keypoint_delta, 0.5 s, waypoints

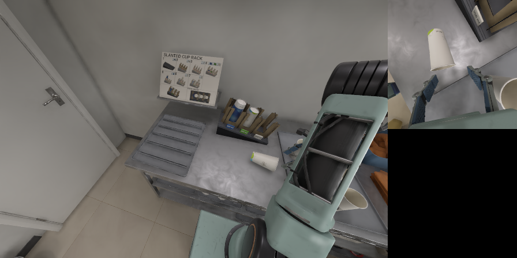R 496 613 356, -22 96 15, 52 -1 85, 88. Base. Head 17 47. Camera 1570, 0 73 68, 100 0 0

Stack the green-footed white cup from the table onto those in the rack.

R359499559606498431606501431 B500500500
